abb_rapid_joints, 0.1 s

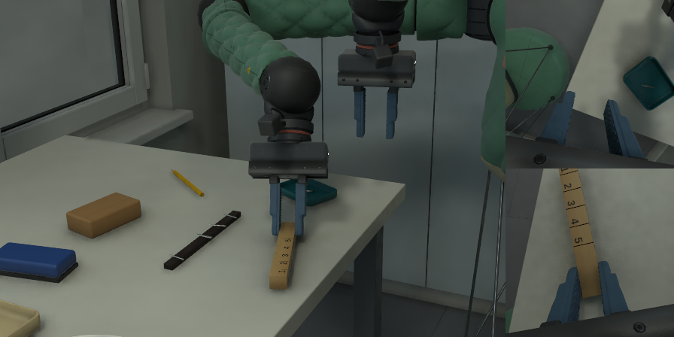R joints 89 25 -94 120 73 -59 29, 611 157 770, 16 47 -87, 94 -34 -1, 21. L joints 131 32 -117 141 110 -63 157, 439 50 867, 0 0 -100, 87 -49 0, 35. Torso joints 447. Camera 839 1075 1218, -18 -92 -35, -98 21 -4
T_ROB_R: MoveAbsJ [89.3,25.4,-94.1,120.3,73.0,-59.4,29.2], vmax, fine, tool0;
T_ROB_R: g_MoveTo 21.1;
T_ROB_L: MoveAbsJ [130.8,32.0,-117.1,141.3,110.2,-62.9,156.8], vmax, fine, tool0;
T_ROB_L: g_MoveTo 34.5;
Set_torso [446.8];

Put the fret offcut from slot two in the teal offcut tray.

T_ROB_R: MoveAbsJ [89.3,25.2,-94.4,120.5,71.6,-59.9,30.9], vmax, fine, tool0;
T_ROB_R: g_MoveTo 46.1;
T_ROB_L: MoveAbsJ [130.6,32.0,-117.1,141.3,110.3,-63.1,156.7], vmax, fine, tool0;
